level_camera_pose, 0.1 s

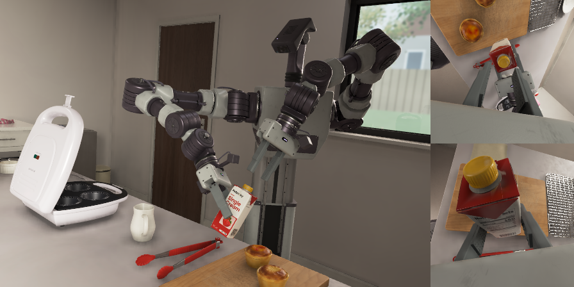R 69 315 894, 47 71 -53, -41 -35 -84, 55. L 123 208 916, -45 88 -16, -80 -48 -37, 40. Camera 466, 1 14 99, 100 -8 0
R517579473547571447459465416055 L531552479455588484420452463040

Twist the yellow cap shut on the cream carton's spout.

R512579473545569443452465419048 L535544481455588484420453463040
